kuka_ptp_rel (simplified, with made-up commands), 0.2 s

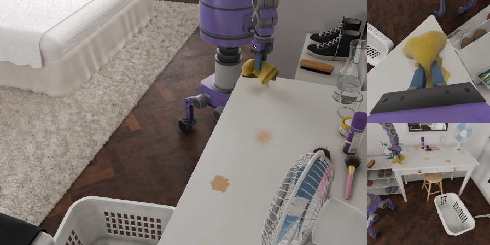R joints 32 17 6 23 -12 12 -31, 452 -315 857, 0 0 -100, 1 100 0, 19. Torso joints 105. Base. Camera 1251 -1459 1678, -58 50 -64, 68 73 -4

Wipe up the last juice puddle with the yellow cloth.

GRIP(11.0)
SET_base({forward -1.9, left -48.1, turn_left 1.92})
